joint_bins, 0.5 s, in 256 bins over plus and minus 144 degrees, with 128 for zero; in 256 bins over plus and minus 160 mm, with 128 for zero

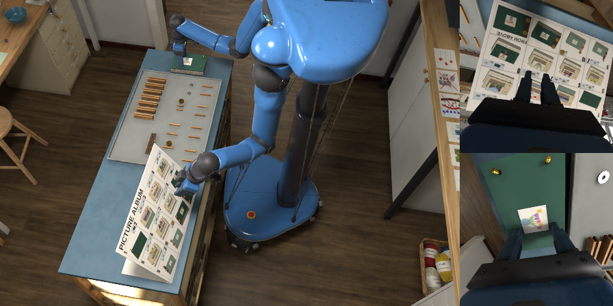R joints 24 13 85 0 -98 -20, 479 -395 46, 0 0 -100, 7 100 0, 59. L joints 49 -6 133 23 -106 -39, 371 422 210, 50 0 -87, 0 100 0, 22. Torso joints 802. Base. Camera 155 1089 1510, 3 -54 -84, -100 -6 1

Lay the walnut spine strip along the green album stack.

125 128 137 128 119 128 99 128 128 128 128 128 128 60 128 128 128 128
